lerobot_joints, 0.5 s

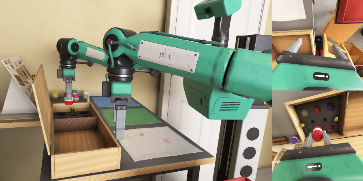R joints 89 6 -75 58 81 -102 38, 718 -5 129, 0 -1 -100, -22 97 -1, 35. L joints 103 69 -92 108 98 -98 40, 526 399 150, 0 0 -100, 0 100 0, 110. Torso joints 558. Base. Camera 566 925 351, -15 -97 -20, -99 14 6
{"right_j1.pos": 89.2, "right_j2.pos": 6.3, "right_j3.pos": -75.5, "right_j4.pos": 58.3, "right_j5.pos": 81.4, "right_j6.pos": -102.0, "right_j7.pos": 38.0, "right_grip.pos": 32, "left_j1.pos": 103.0, "left_j2.pos": 69.0, "left_j3.pos": -91.6, "left_j4.pos": 108.3, "left_j5.pos": 97.7, "left_j6.pos": -98.4, "left_j7.pos": 39.8, "left_grip.pos": 100, "t1.pos": 558.2, "forward.pos": 0.0, "left.pos": 0.0, "turn_left.pos": 0.0}

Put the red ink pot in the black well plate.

{"right_j1.pos": 88.6, "right_j2.pos": -5.1, "right_j3.pos": -75.9, "right_j4.pos": 44.5, "right_j5.pos": 78.5, "right_j6.pos": -98.9, "right_j7.pos": 35.5, "right_grip.pos": 27, "left_j1.pos": 103.0, "left_j2.pos": 69.0, "left_j3.pos": -91.6, "left_j4.pos": 108.3, "left_j5.pos": 97.7, "left_j6.pos": -98.4, "left_j7.pos": 39.9, "left_grip.pos": 100, "t1.pos": 558.1, "forward.pos": 0.0, "left.pos": 0.0, "turn_left.pos": 0.0}
